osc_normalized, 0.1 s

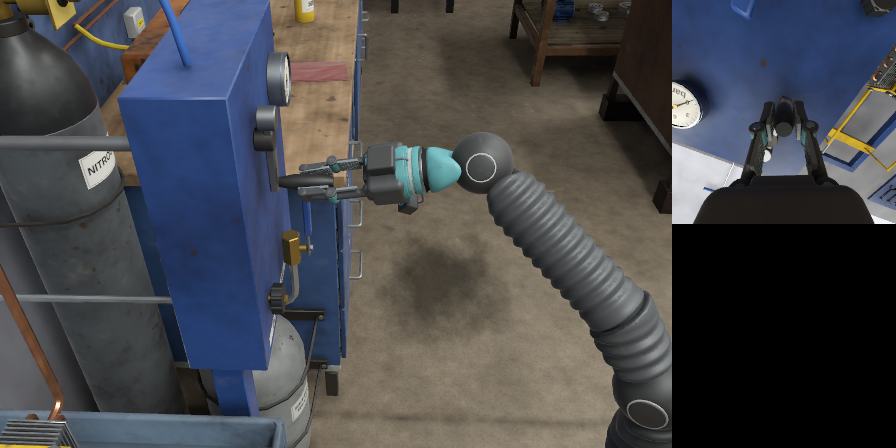R 600 25 1238, 94 28 -21, -35 80 -48, 23. Camera 242 635 1711, 37 -70 -61, -89 -45 -3

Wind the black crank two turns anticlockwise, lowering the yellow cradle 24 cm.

[0.029, -0.071, 0.026, -0.181, -0.075, -0.001, 0.99]
